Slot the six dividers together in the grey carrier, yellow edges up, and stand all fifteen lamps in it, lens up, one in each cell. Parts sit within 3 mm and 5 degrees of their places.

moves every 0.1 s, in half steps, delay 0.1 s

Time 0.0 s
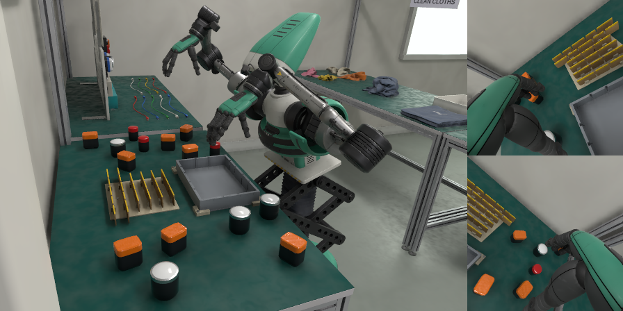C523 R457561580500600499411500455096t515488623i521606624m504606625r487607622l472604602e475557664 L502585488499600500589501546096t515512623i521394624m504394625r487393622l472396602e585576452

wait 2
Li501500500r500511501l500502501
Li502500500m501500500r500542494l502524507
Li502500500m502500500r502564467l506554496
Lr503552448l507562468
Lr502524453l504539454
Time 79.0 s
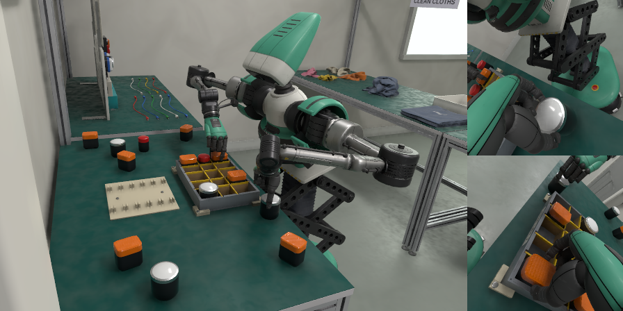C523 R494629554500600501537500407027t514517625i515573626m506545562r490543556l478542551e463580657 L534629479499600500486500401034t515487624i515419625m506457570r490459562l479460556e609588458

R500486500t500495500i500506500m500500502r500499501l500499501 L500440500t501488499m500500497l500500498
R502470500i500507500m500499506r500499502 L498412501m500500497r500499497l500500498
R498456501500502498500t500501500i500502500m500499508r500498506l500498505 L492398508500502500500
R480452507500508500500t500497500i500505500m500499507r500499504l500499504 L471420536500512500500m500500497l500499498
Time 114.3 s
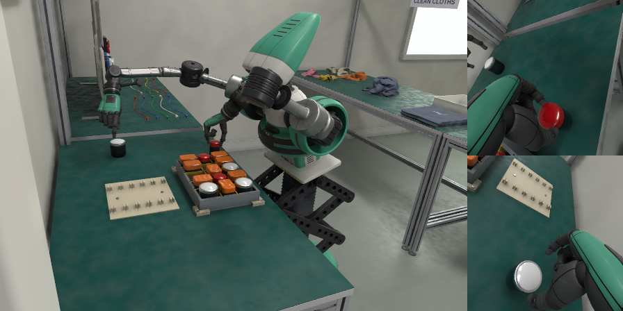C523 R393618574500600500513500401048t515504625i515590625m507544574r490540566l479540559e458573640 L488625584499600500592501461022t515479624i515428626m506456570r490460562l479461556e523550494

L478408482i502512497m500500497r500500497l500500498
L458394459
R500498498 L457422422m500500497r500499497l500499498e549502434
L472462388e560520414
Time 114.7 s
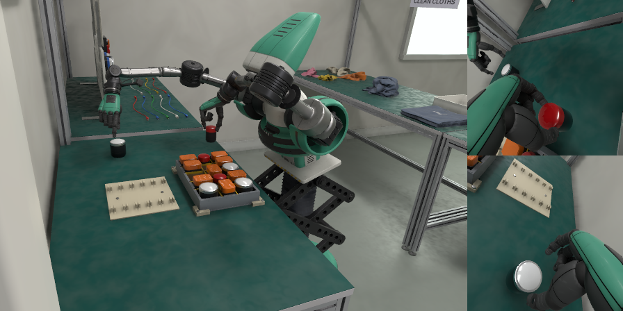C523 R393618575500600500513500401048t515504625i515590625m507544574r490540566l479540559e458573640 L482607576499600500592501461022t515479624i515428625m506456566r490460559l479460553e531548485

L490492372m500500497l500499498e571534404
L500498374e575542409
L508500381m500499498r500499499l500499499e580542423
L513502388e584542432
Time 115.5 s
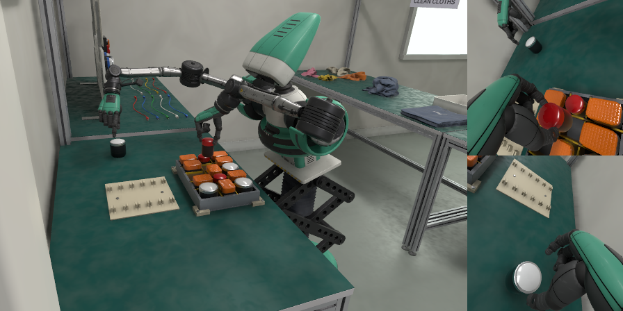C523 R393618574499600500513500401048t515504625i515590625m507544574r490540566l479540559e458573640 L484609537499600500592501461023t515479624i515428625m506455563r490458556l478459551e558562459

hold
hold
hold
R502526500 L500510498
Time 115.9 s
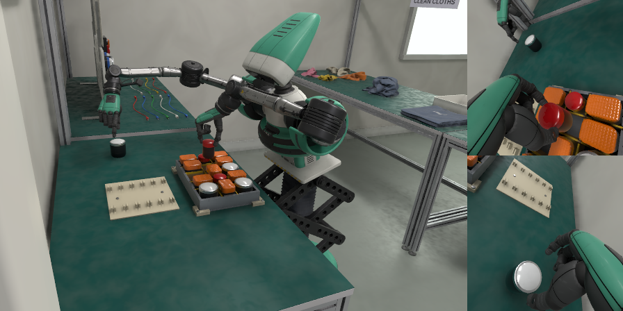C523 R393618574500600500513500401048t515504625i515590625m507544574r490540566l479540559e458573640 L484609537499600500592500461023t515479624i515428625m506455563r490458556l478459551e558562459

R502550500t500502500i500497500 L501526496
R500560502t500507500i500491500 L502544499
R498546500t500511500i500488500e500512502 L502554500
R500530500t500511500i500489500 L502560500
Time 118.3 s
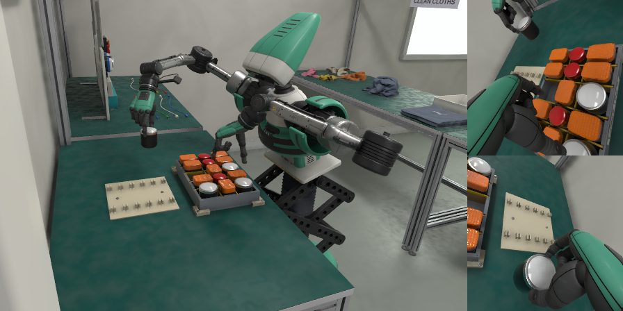C523 R436607545499600501486501401036t515511624i515579625m507545563r490543556l478542551e466557648 L507609506499600500592501462063t515506625i515400626m506456574r490460566l478461559e600582455

R611500426498520500500e501472461 L609474415
R609498425498520500500 L612472418
R609500425500520500500e505462435 L613472423e581578563
R609498425500520500500e510458426 L604476437500502498500e557566555
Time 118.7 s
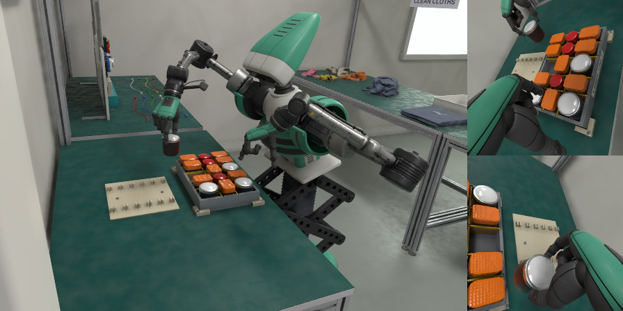C523 R455607532499600500475500403036t515511624i515579625m507545563r490543556l478542551e467552642 L526604491499600500592501462063t515506625i515400626m506456574r490460566l478461559e618594463

R606500427499520498500e518456418 L583484454e535550543
R587508439499516498500 L547492474
R562516457498512500500e512478441 L519496490
R532514479e501496469
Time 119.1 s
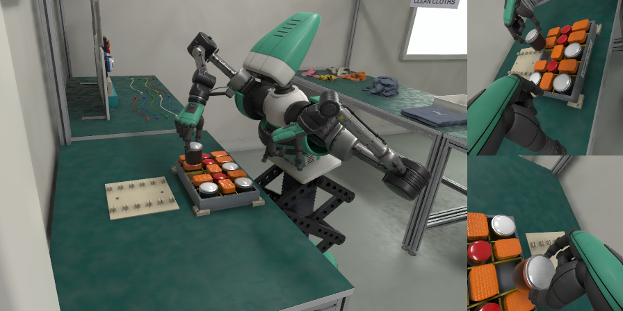C523 R476609518500600501463501407036t515511624i515579625m507545563r490543556l478542551e471542624 L541602483499600500592501461063t515506625i515400626m506456574r490460566l478461559e627605473

hold
R502500500
hold
hold
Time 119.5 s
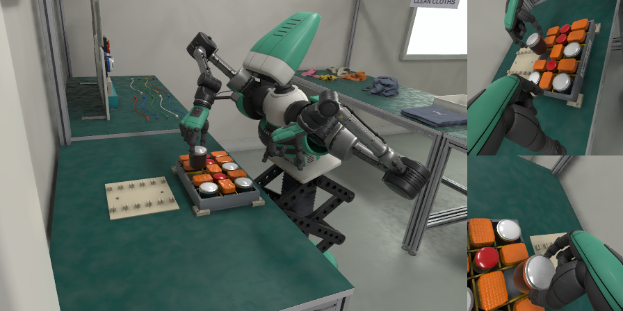C523 R477610517500600500462500408036t515511624i515579625m507545563r490543556l478542551e470543622 L540602484500600500592500461063t515506625i515400626m506456574r490460566l478461559e627605473

hold
R498510501500500498500
R496524501499500496500
R496542501
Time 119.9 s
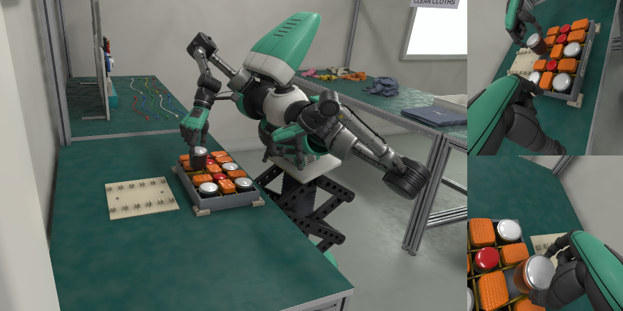C523 R477612517501600500462500407036t515511624i515579625m507545563r490543556l478542551e470544622 L541602483500600500592500461063t515506625i515400626m506456574r490460566l478461559e627605473

R498554501
R500560500e494510482
R502558500e496508481
R502548500
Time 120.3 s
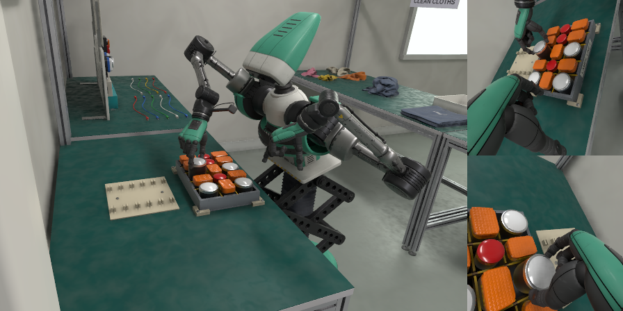C523 R477624517502600500462501407036t515511624i515579625m507545563r490543556l478542551e468546619 L541602483500600500592500461063t515506625i515400626m506456574r490460566l478461559e627605473

R500536502t500509499i501491499
R500520500t500503500i500497500
R500512500t500499500i500501500
Rt500499500
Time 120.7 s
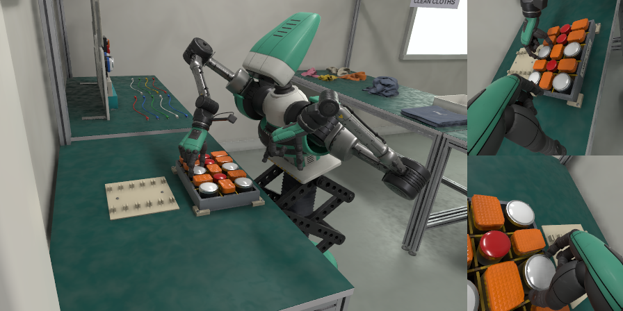C523 R477629517502600500462501407038t515510624i514580625m507545563r490543556l478542551e467548617 L541602483500600500592500461063t515506625i515400626m506456574r490460566l478461559e627605473

Rt500498500i500502500
R500494500t500498500i500502500
R500488500t500495500i500507500m500500502r500499501l500499501
R500470500i500507500m500499506r500499502l501498503
R500454502t500499500i500504500r500498506l501498505
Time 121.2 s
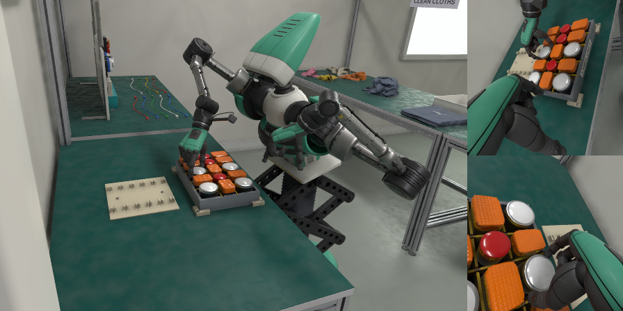C523 R477628517502600500462500407042t515507624i514583625m507545563r490543556l478541551e467548618 L541602483500600500592500461063t515506625i515400626m506456574r490460566l478461559e627605473

R486446505t500496500i500506500m500500506r500499504e509486521
R469446509t500491500i500510500m500500506
R439450516502500500500t500490500i501511500r500498503l500500502
R410452522r500498503
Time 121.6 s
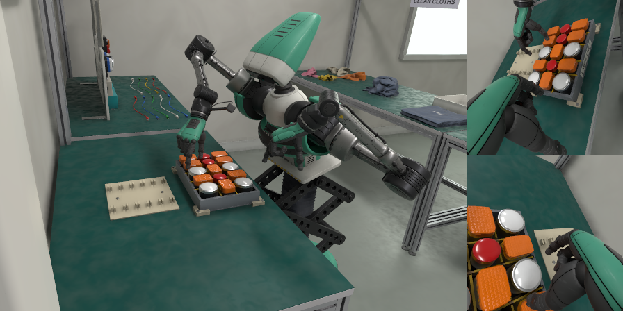C523 R474619518502600500462500407052t515501625i514592626m507544571r490541561l479539556e468546622 L541602483500600500592500461063t515506625i515400626m506456574r490460566l478461559e627605473

R393456526r500499503l500500502
R389458527500500502500r500500502e488524534
R391456527l500500502e491518527
R395456526r500501502e491518518
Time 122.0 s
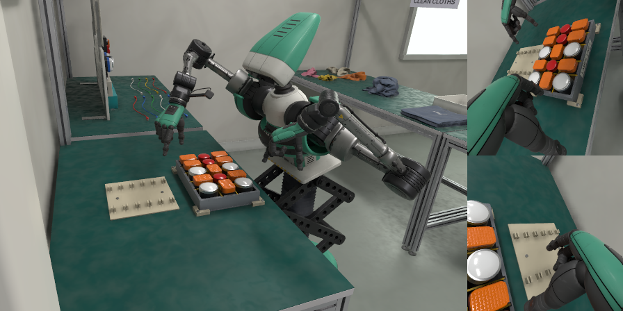C523 R454609523501600500462500408062t515494624i515599625m507544574r490539564l478539558e465551630 L540602484500600500592500461063t515506625i515400626m506456574r490460566l478461559e627605473

R410464522l501500501e492516508
R432474518
R463484509
hold
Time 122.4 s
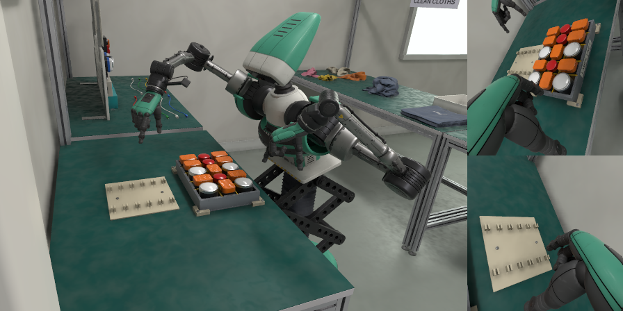C523 R435602527501600500462500408062t515494624i515599625m507544574r490540566l479539559e464554632 L540602483500600500592500461063t515506625i515400626m506456574r490460566l478461559e627605473

hold
hold
hold
R500500500
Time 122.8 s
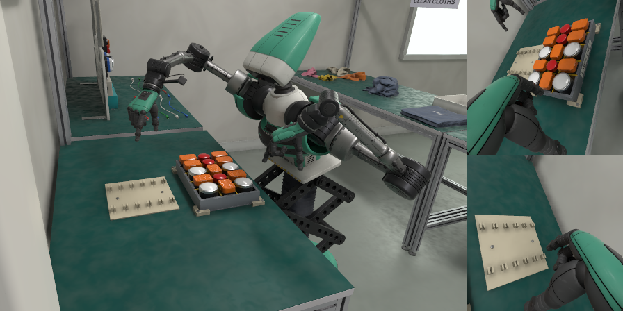C523 R434601527500600500462500408062t515494624i515599625m507544574r490540566l479539559e464554632 L541602483500600500592500461063t515506625i515400626m506456574r490460566l478461559e627605473

hold
hold
hold
hold
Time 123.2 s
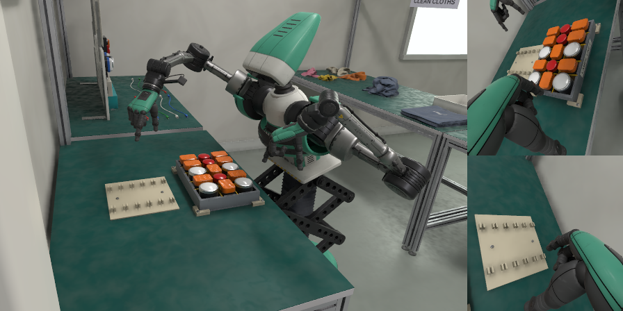C523 R434601527500600500462500408062t515494624i515599625m507544574r490540566l479539559e464554632 L541602483500600500592500461063t515506625i515400626m506456574r490460566l478461559e627605473

hold
hold
hold
hold
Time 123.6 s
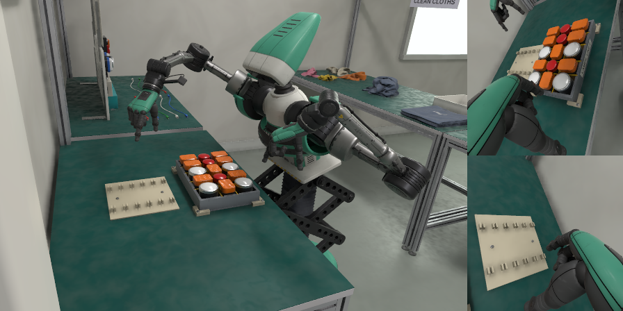C523 R434602527500600500462500408062t515494624i515599625m507544574r490540566l479539559e464554632 L541602483500600500592500461063t515506625i515400626m506456574r490460566l478461559e627605473

done
